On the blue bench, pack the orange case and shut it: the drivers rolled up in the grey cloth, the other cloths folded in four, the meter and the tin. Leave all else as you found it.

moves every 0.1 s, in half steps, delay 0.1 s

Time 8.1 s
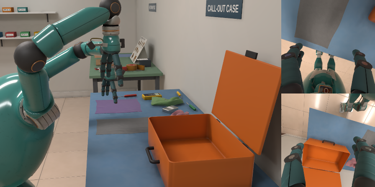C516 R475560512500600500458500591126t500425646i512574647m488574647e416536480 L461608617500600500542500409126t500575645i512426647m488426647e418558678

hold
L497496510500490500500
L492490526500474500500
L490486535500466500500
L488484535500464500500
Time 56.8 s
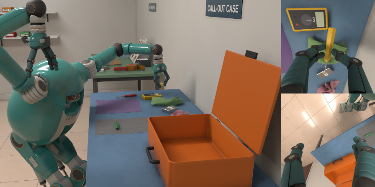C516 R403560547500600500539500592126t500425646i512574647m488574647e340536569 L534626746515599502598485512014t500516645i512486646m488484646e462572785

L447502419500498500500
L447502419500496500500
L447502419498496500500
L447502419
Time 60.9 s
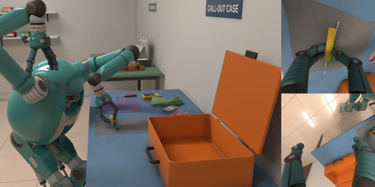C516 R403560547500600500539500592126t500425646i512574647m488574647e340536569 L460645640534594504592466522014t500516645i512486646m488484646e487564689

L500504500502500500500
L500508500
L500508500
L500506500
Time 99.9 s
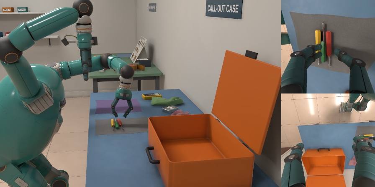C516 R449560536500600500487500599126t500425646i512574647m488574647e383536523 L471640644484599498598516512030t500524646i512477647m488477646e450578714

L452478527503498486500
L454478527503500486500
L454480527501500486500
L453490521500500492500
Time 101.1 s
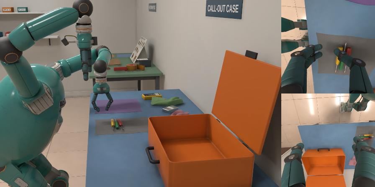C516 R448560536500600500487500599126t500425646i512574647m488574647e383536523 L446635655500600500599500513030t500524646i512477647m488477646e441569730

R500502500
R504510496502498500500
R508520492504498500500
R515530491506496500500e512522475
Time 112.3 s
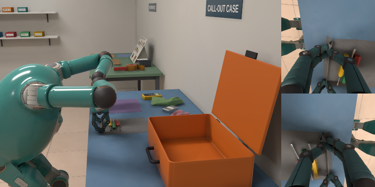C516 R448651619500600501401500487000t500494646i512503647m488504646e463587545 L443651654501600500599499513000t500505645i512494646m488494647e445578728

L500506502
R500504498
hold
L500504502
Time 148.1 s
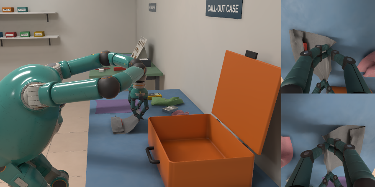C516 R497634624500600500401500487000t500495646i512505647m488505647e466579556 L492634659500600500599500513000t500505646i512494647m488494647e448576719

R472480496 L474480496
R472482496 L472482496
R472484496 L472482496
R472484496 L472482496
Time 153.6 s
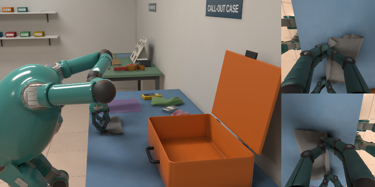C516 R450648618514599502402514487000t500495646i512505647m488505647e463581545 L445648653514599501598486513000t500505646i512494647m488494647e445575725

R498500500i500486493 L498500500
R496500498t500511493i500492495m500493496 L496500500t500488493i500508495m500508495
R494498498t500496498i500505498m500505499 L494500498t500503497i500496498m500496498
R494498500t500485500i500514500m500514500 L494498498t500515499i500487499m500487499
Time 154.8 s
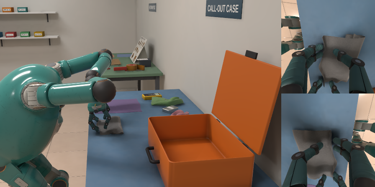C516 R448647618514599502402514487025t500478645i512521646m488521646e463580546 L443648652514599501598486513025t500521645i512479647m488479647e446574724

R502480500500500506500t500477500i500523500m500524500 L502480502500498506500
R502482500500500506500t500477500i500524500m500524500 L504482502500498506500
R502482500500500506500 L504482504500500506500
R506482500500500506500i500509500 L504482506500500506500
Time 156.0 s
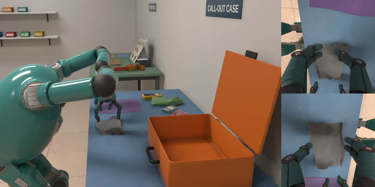C516 R458636623503600500401503487085t500449646i512550647m488551647e463576548 L449636664503600500599497514030t500524645i512477647m488477647e437571737

R533484520500500504500 L516484533500500504500e479490521
R529486518 L514484531
R517492511 L509490521
R506496502500500500500
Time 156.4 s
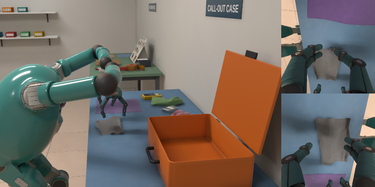C516 R465633628500600500401500487085t500449646i512550647m488551647e464575552 L452633671500600500599500514030t500524645i512477647m488477647e432570743

hold
hold
R499512514t500502500i500498500m500497500
R498524528t500506500
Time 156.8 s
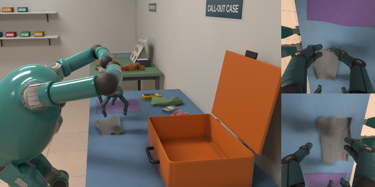C516 R466632628500600500401500487085t500449646i512550647m488551647e464575553 L453633672500600500599500514030t500524645i512477647m488477647e432570744

R496530534t500502500m500498500
R496528534t500505500i500497500m500497500
R498526532t500508500i500494500m500494500
R498526530t500512499i500491500m500491500
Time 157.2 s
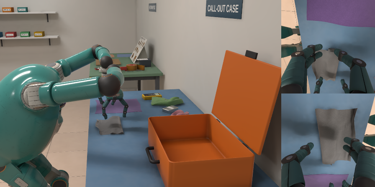C516 R465638635500600500401500487079t500453646i512548647m488548647e467578559 L453633672500600500599500514030t500524645i512477647m488477647e432570744

R497524520t500496500i500501500m500502500
R498520508i500504500
R500520500
R502520500
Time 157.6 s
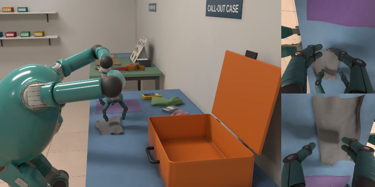C516 R465643639500600500401500487073t500455646i512545647m488546647e468581564 L453633672500600500599500514030t500524645i512477647m488477647e432570744

R500520502
R500518502
R500510500
hold
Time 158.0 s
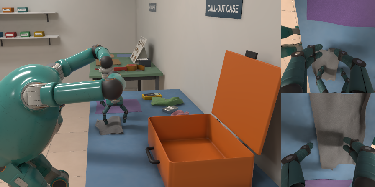C516 R465648639500600500401500487079t500452646i512547647m488548647e468584564 L453633672500600500599500514030t500524645i512477647m488477647e432570744

R500500500
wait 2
R500502500
R500506500
R500508500
R500506500
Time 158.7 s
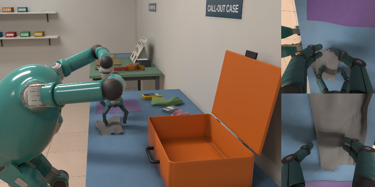C516 R465649639500600500401500487079t500452646i512547647m488548647e469584564 L453633672500600500599500514030t500524645i512477647m488477647e432570744

R500506500
R500508500
R500508500
R500506500
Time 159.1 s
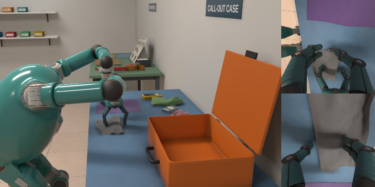C516 R465650639500600500401500487079t500452646i512547647m488548647e469585564 L453633672500600500599500514030t500524645i512477647m488477647e432570744

R500506500
R500508500
R500500500
hold
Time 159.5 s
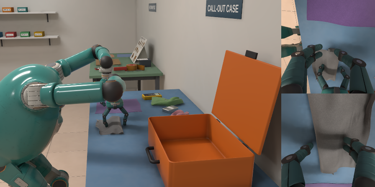C516 R465651639500600500401500487079t500452646i512548647m488548646e469586564 L453633672501600500599499514030t500524645i512477647m488477647e432570744

hold
hold
hold
hold
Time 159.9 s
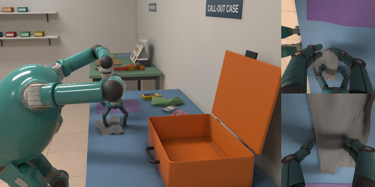C516 R465651639500600500401500487080t500452646i512548647m488548646e469586564 L453633672500600500599500514030t500524645i512477647m488477647e432570744

R500498500
hold
hold
hold
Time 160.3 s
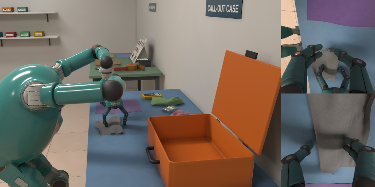C516 R465651639500600500401500487080t500452646i512548647m488548646e469585564 L453633672500600500599500514030t500524645i512477647m488477647e432570744

Rt500509500i500492500m500491500
Rt500513500i500488500m500488500
Ri500488500m500488500
Rt500511500i500488500m500488500
Rt500512500i500488500m500488500
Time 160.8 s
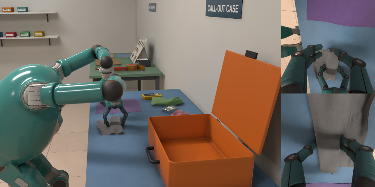C516 R465651639500600500401500487059t500462646i512538647m488538647e469585564 L453633672500600500599500514030t500524645i512477647m488477647e432570744

Rt500509500i500488500m500488500
Rt500503499i500498499m500498499
Rt500508498i500494499m500494499
Rt500512497i500491498m500492498
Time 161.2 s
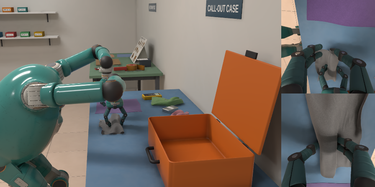C516 R465651639500600500401500487044t500469646i512530647m488529647e469585564 L453633672500600500599500514030t500524645i512477647m488477647e432570744

Rt500514497i500489498m500490498
hold
Rt500510498i500492499m500492499
Rm500492499
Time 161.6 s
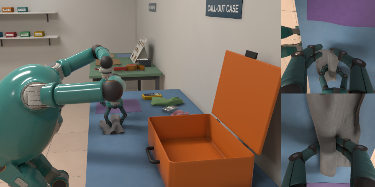C516 R465650639500600500401500487036t500474645i512526646m488527646e469585564 L453633672500600500599500514030t500524645i512477647m488477647e432570744

hold
Rt500509497i500492498m500491498
Rt500509498i500492498
Rt500509498m500490498
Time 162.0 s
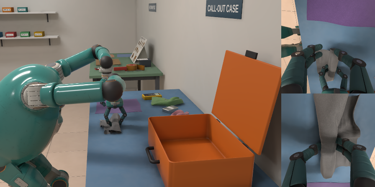C516 R465650639500600500401500487032t500476644i512523646m488527646e469585564 L453633672500600500599500514030t500524645i512477647m488477647e432570744

Rt500508498
Rt500505499i500499500m500492499
Ri500499500
Rt500506498i500498500m500491498
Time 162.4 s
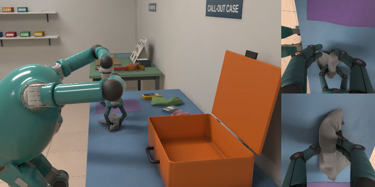C516 R465650639500600500401500487030t500477644i512520645m488527647e469585564 L453633672500600500599500514030t500524645i512477647m488477647e432570744

Rt500507498i500497500m500490498
Rt500508498m500489498
Rt500509497i500496499
Rt500509498i500496499
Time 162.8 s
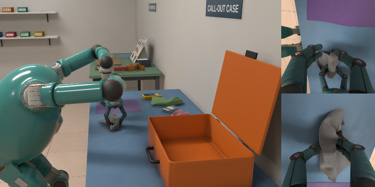C516 R465650639500600500401500487030t500477644i512520645m488527647e469585564 L453633672500600500599500514030t500524645i512477647m488477647e432570744

hold
Rm500488497
hold
Ri500496499
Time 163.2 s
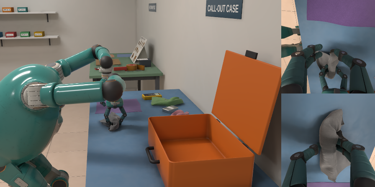C516 R465650639500600500401500487030t500477645i512520645m488528647e469585564 L453633672500600500599500514030t500524645i512477647m488477647e432570744

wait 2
R500502500
R500500500
R500498500
R500496500t500509497i500496499
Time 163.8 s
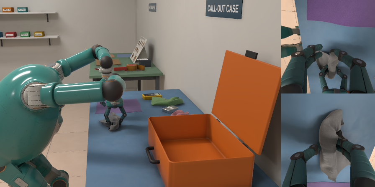C516 R465650639500600500401500487029t500477645i512519645m488527647e469585564 L453633672500600500599500514030t500524645i512477647m488477647e432570744

R500492500t500509497
R500488500t500505499m500492499
R500484500t500502500i500499500m500496500
R500482500t500502500i500498500m500496500
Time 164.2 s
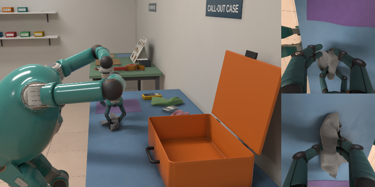C516 R465648639500600500401500487016t500484643i512516645m488518645e468584564 L453633672500600500599500514030t500524645i512477647m488477647e432570744

R500482500t500503500
R500482500t500504499i500497500m500495499
R500482500t500506498i500496499m500494498
R500480498t500506498i500495499m500493498
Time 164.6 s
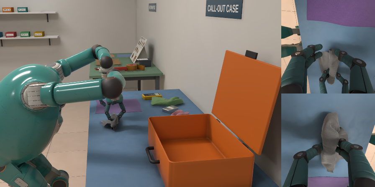C516 R465644639500600500401500487013t500486643i512515645m488516646e468582564 L453633672500600500599500514030t500524645i512477647m488477647e432570744

R500476496
R500472494t500504499i500496500
R500472494t500504499m500496499
R500472494m500496499
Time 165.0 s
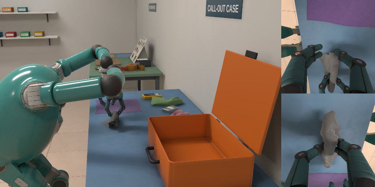C516 R465638638500600500401500487006t500489642i512511644m488513645e468579563 L453633672500600500599500514030t500524645i512477647m488477647e432570744

R500472494t500504499i500497499m500495499
R500476494t500505499
Ri500496499m500495499
Rm500494498
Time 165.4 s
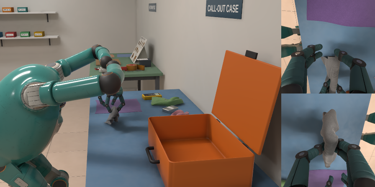C516 R465633637500600500401500487004t500490643i512510645m488512645e467577562 L453633672500600500599500514030t500524645i512477647m488477647e432570744

R500500500t500505498i500496499
Rt500506498i500496499
Rm500494498
hold
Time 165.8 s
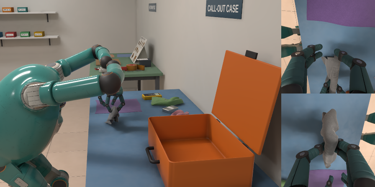C516 R465633637500600500401500487003t500491643i512509645m488512646e467577562 L453633672500600500599500514030t500524645i512477647m488477647e432570744

Ri500496499m500493498
Rt500506498
hold
Ri500496499m500493498
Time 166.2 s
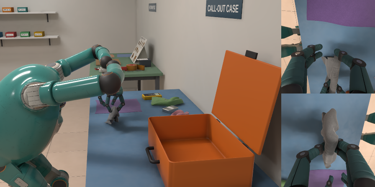C516 R465633637500600500401500487003t500491644i512509645m488512646e467577562 L453633672500600500599500514030t500524645i512477647m488477647e432570744

Rt500507497i500495498
Rm500492497
hold
hold
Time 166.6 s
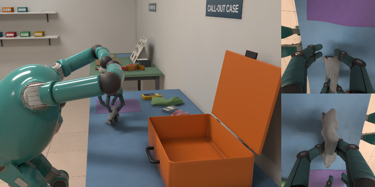C516 R465633637500600500401500487002t500491644i512508645m488512646e467577562 L453633672500600500599500514030t500524645i512477647m488477647e432570744

Rt500505498i500497499m500494498
Rt500502500i500499501m500497499
hold
Ri500499500m500496499
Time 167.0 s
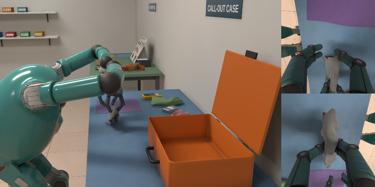C516 R465633637500600500401500487003t500490644i512509646m488512646e467577562 L453633672500600500599500514030t500524645i512477647m488477647e432570744

Rt500505498i500497499m500494498
Rt500506498i500496499m500493498
Rt500507497i500496498
Rt500507497i500495498m500492497
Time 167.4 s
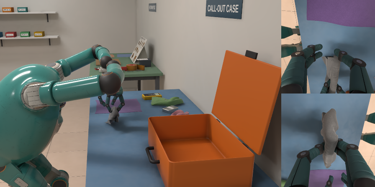C516 R465633637500600500401500487002t500491645i512508646m488512647e467577562 L453633672500600500599500514030t500524645i512477647m488477647e432570744

Rt500508497i500494498m500491497
Rt500509496i500494498m500491496
Rt500508497
Rt500504499i500497499m500495498
